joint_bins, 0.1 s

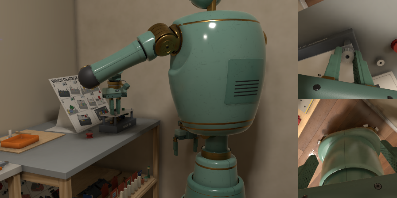R joints 4 2 -42 90 34 -107 76, 283 -39 683, 0 0 -100, 0 -100 0, 110. L joints 39 58 -45 117 102 -117 90, 392 305 905, 0 0 -100, -9 100 0, 21. Torso joints 363. Base. Camera -1011 868 1202, 87 -47 -15, -47 -88 0

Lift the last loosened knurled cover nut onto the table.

128 128 128 128 128 128 128 255 131 130 124 128 129 131 173 0 128 128 128 128
